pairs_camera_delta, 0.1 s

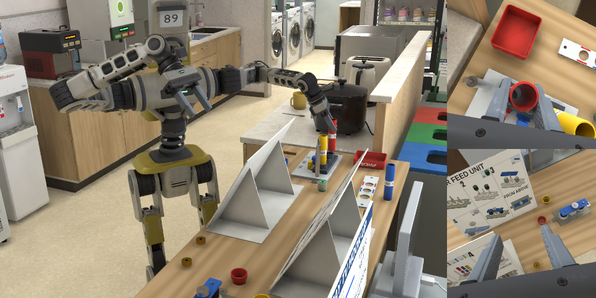R -65 -106 1284, 55 82 -16, -65 31 -70, 53. L 434 -87 1908, 54 82 20, -23 37 -90, 29. Base. Camera 804, -4 -93 -37

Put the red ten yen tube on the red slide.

R: position x=+0 y=+0 z=+0 | L: position x=-6 y=-1 z=+10 rotation rx=-0.4 ry=-6.2 rz=-2.2 grip=-29 | base forward=+0 left=+0 turn_left=+0.0
